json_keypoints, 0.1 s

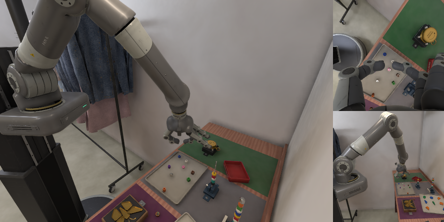R 620 65 987, 10 25 -96, 99 -7 8, 17, tips 0 -21 158, 30 123 159, 0 19 160, -30 124 157. Base. Camera 588 -534 1431, -6 90 -42, 100 6 0
{"arm": {"points": [609.0, 34.8, 1102.2, 602.3, 66.2, 985.1, 638.7, 63.6, 988.1], "thumb": [0.0, -21.1, 157.5], "index": [30.3, 122.9, 158.7], "middle": [0.0, 18.8, 159.8], "ring": [-30.3, 124.2, 157.3]}, "base": [0.0, 0.0, 0.000]}

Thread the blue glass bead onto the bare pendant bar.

{"arm": {"points": [610.7, 38.1, 1082.0, 598.9, 68.0, 965.0, 635.1, 71.5, 967.9], "thumb": [0.0, -20.9, 158.4], "index": [30.3, 125.4, 156.3], "middle": [0.0, 18.9, 159.7], "ring": [-30.3, 124.5, 157.0]}, "base": [-0.1, 0.0, 0.000]}
